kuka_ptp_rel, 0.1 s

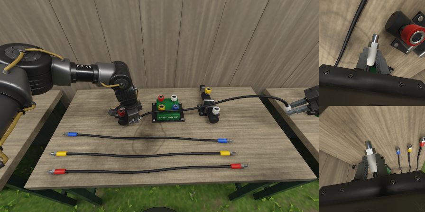R joints 97 67 -108 55 -72 39 9, 525 -599 183, 24 46 -85, -95 31 -10, 20. L joints 94 13 -115 87 -61 -1 93, 571 102 87, 11 -7 -99, 95 31 9, 20. Torso joints 764. Base. Camera 130 -3 659, 68 -2 -74, -3 -100 0

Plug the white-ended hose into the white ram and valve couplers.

R: PTP_REL {A1 -2.20, A2 1.58, A3 3.41, A4 3.20, A5 2.12, A6 0.48, A7 3.89}
R: GRIP(0.0)
L: PTP_REL {A1 -0.42, A2 1.78, A3 1.52, A4 0.95, A5 2.40, A6 -1.66, A7 0.81}
L: GRIP(0.0)
